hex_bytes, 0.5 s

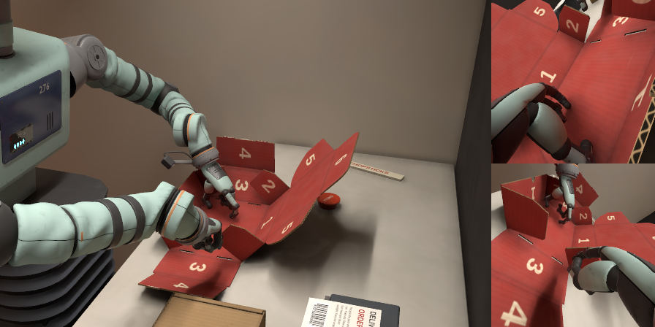R -67 609 844, 6 99 8, 54 -10 83, 0, tips 27 65 79, 24 92 102, 5 34 54. L -56 662 1096, 1 100 -1, -77 2 64, 37, tips 13 -5 94, 13 -73 95, 5 -37 62. Base. Camera 1467, 0 44 90, 100 0 0

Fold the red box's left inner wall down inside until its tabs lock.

9C788A54C80F7DA9B1FFF8008008008008008008008008008028047FC8008008008FE7F480C7F2800800800800800800800800800
